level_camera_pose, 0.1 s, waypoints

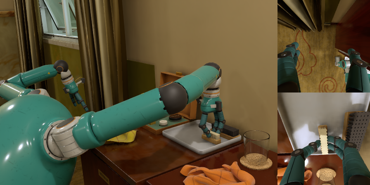R 242 478 1119, 0 100 0, 86 0 52, 13, tips 0 -15 145, 12 15 146, -12 16 146. L -339 479 1594, 29 94 17, 51 0 -86, 126, tips 0 75 145, 12 -74 147, -12 -74 147. Base. Camera 520, -2 26 97, 100 7 0
R561619530500600500586500552013t500500500i500500500m500500500 L415620649529594517551500414126t500500500i500500500m500500500 B500500500

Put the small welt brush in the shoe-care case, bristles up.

R560614531500600500586500552000t500510496i500491497m500492498 L415620649528595517551500414126 B499500499
